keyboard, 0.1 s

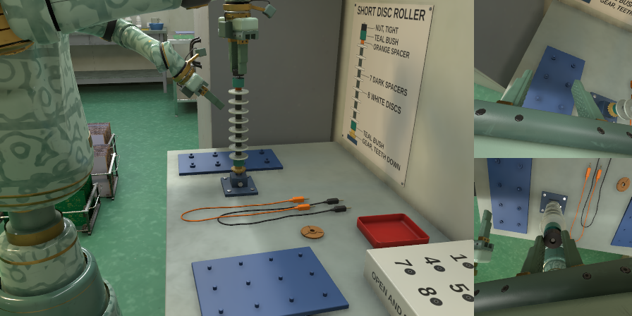R 3 170 1036, 2 100 1, 54 0 -84, 27. L -64 307 1237, 68 69 23, 32 -1 -95, 63. Base. Camera 501, 0 37 93, 100 0 0

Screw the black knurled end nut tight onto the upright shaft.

R> e12 x5
